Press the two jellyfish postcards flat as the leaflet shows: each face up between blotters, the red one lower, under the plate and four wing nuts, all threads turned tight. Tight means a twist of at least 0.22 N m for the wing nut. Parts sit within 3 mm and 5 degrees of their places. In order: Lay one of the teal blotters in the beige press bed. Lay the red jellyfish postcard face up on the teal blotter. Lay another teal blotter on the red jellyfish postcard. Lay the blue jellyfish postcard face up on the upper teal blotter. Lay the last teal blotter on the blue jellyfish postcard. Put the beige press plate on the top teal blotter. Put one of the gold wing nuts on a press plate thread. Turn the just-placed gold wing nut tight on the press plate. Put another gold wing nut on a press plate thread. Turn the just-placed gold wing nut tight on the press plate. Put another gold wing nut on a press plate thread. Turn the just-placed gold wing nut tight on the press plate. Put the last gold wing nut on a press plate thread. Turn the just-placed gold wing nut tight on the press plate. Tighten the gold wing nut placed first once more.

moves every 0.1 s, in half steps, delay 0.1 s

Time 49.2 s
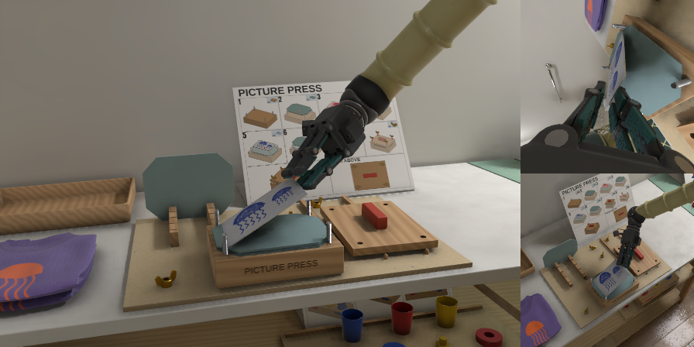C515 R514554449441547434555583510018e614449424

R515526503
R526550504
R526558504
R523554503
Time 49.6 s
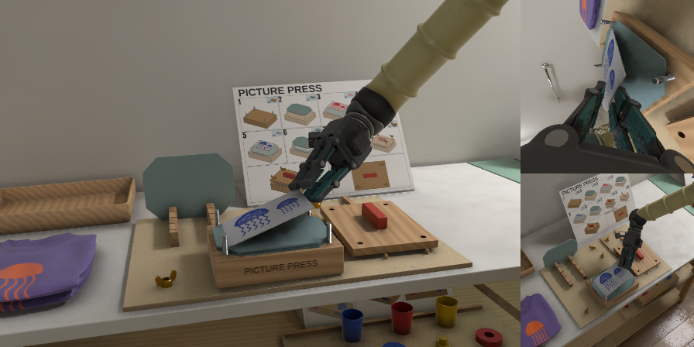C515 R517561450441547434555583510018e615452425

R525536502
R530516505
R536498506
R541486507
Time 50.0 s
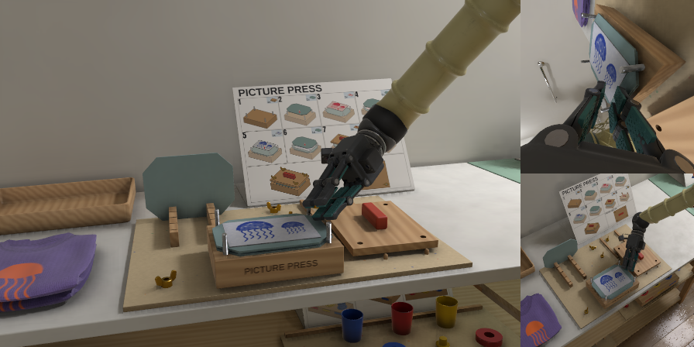C515 R524568451441547434555583510018e617457427

R536470506e531482493
R526460506
R513470503
R504490499
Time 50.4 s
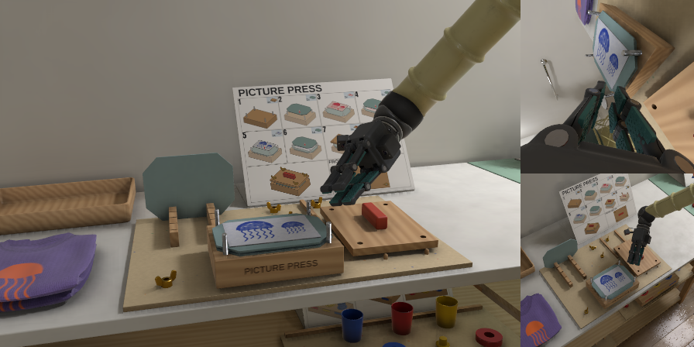C515 R531561453441547435555583510018e623452426

hold
hold
R477502489505506495495
R454506478512512489491
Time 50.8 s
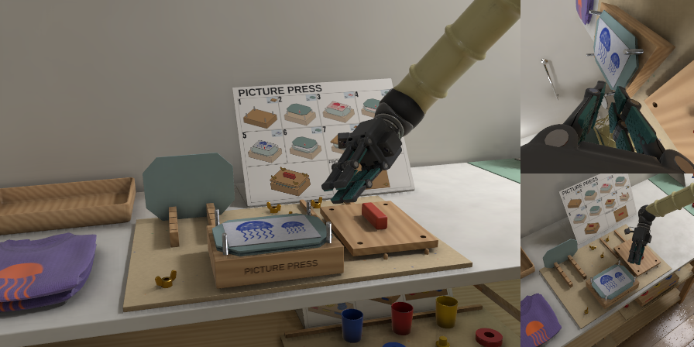C515 R530561453441547435555583510017e624452425

R438508471517516484500
R433510468519518483492
R433512468521518483500e423442458
R436514470519516483500e412446455
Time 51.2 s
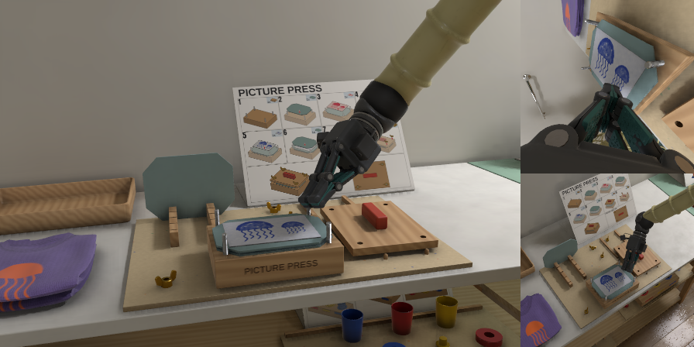C515 R517563446440561449565575512000e614442420

R441516475514512489500e431470469
R449518483509508494500e452494486
R459520493
R468518495
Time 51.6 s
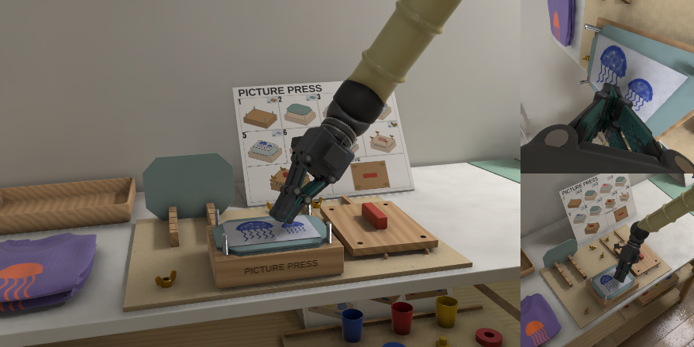C515 R504567441441570459572568513000e599436413

R483510496
R495502497
hold
hold
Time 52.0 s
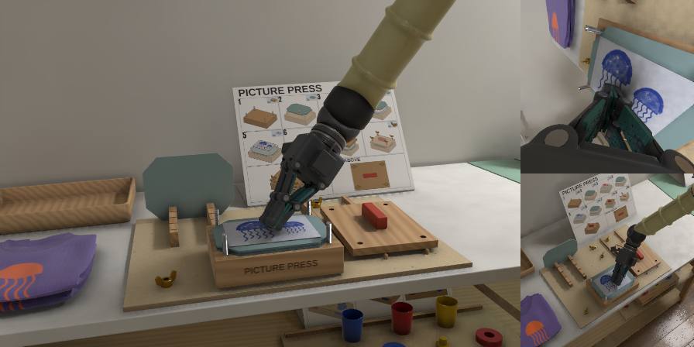C515 R501569441441570460572568513000e595438414

hold
R500502500
hold
R500504500
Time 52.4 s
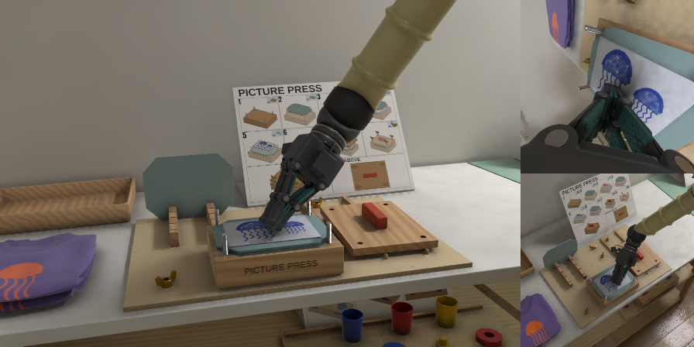C515 R501569441441570460572568513000e596438414

hold
R500504498
hold
R500502500
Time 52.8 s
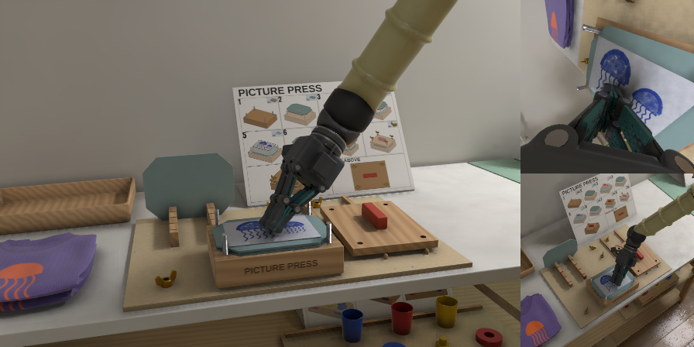C515 R501570440441570460572568513000e595438414

R500502500
R500504500
R500500500
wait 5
R500500500
R502500502
hold
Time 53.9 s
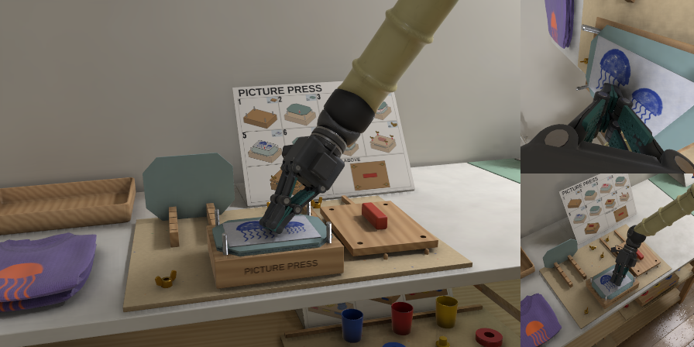C515 R501570441441570460572568513000e596438415

hold
R500492500
R502484502500500498510
R519476502500500498508
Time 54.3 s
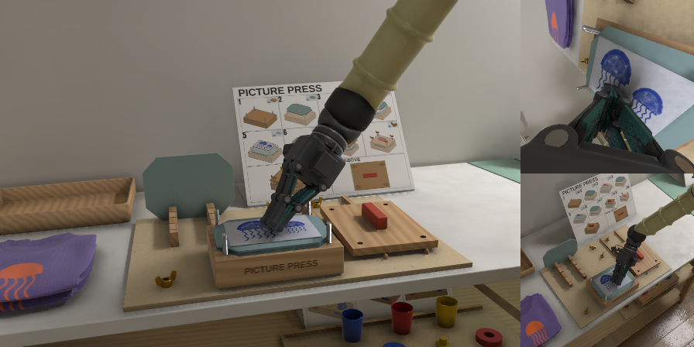C515 R502569441441570460572568513000e596438414

R538472506500500500514
R564474512
R579480515500500500512
R573490512
